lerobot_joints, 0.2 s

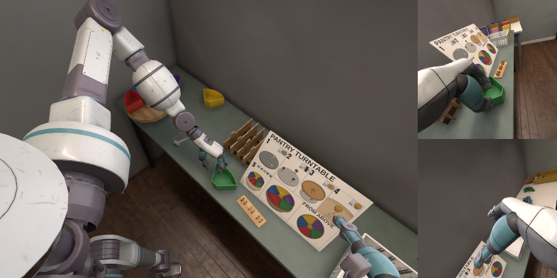R joints 73 38 -35 133 43 -93 113, 611 -46 586, 41 74 -54, 88 -48 1, 119, tips 21 -14 152, 30 130 154, 6 130 154. L joints 23 104 -64 132 132 5 -44, 358 376 103, 4 -29 -96, -92 35 -15, 27, tips 21 -34 153, 33 -81 155, 9 -82 154. Torso joints 560. Base. Camera 303 -107 1024, 4 57 -82, 100 -9 -1
{"right_j1.pos": 73.0, "right_j2.pos": 37.7, "right_j3.pos": -34.7, "right_j4.pos": 133.1, "right_j5.pos": 42.9, "right_j6.pos": -93.2, "right_j7.pos": 113.0, "right_grip.pos": 100, "right_thumb_x.pos": 21.3, "right_thumb_y.pos": -13.6, "right_thumb_z.pos": 151.9, "right_index_x.pos": 29.9, "right_index_y.pos": 129.7, "right_index_z.pos": 153.6, "right_middle_x.pos": 5.8, "right_middle_y.pos": 130.3, "right_middle_z.pos": 154.5, "left_j1.pos": 22.8, "left_j2.pos": 103.7, "left_j3.pos": -63.6, "left_j4.pos": 131.8, "left_j5.pos": 132.1, "left_j6.pos": 5.4, "left_j7.pos": -44.5, "left_grip.pos": 22, "left_thumb_x.pos": 21.1, "left_thumb_y.pos": -34.5, "left_thumb_z.pos": 153.0, "left_index_x.pos": 33.5, "left_index_y.pos": -81.4, "left_index_z.pos": 154.8, "left_middle_x.pos": 9.4, "left_middle_y.pos": -81.7, "left_middle_z.pos": 154.4, "t1.pos": 559.9, "forward.pos": 0.0, "left.pos": 0.0, "turn_left.pos": 0.0}

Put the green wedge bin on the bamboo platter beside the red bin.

{"right_j1.pos": 72.9, "right_j2.pos": 37.8, "right_j3.pos": -34.5, "right_j4.pos": 133.3, "right_j5.pos": 43.0, "right_j6.pos": -93.2, "right_j7.pos": 113.0, "right_grip.pos": 100, "right_thumb_x.pos": 21.2, "right_thumb_y.pos": -13.5, "right_thumb_z.pos": 151.9, "right_index_x.pos": 30.0, "right_index_y.pos": 129.5, "right_index_z.pos": 153.6, "right_middle_x.pos": 5.7, "right_middle_y.pos": 130.2, "right_middle_z.pos": 154.5, "left_j1.pos": 22.2, "left_j2.pos": 102.8, "left_j3.pos": -63.3, "left_j4.pos": 131.5, "left_j5.pos": 132.1, "left_j6.pos": 6.0, "left_j7.pos": -44.7, "left_grip.pos": 23, "left_thumb_x.pos": 21.5, "left_thumb_y.pos": -35.2, "left_thumb_z.pos": 152.9, "left_index_x.pos": 33.7, "left_index_y.pos": -81.7, "left_index_z.pos": 154.7, "left_middle_x.pos": 9.4, "left_middle_y.pos": -81.8, "left_middle_z.pos": 154.4, "t1.pos": 560.0, "forward.pos": 0.0, "left.pos": 0.0, "turn_left.pos": 0.0}
